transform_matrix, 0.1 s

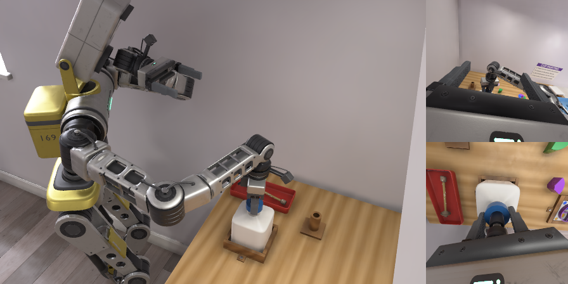R 523 -275 170, 0 0 -100, -27 -96 0, 49. L 342 -126 502, 79 -60 -7, -60 -80 3, 110. Base. Camera 305 -1057 1020, 9 79 -61, 99 -12 0
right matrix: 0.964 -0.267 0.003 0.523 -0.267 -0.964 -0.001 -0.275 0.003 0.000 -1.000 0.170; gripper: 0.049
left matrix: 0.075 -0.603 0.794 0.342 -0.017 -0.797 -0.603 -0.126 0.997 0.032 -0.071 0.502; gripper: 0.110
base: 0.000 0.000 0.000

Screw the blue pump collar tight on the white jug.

right matrix: 0.731 -0.682 0.002 0.523 -0.682 -0.731 -0.003 -0.274 0.003 0.000 -1.000 0.170; gripper: 0.043
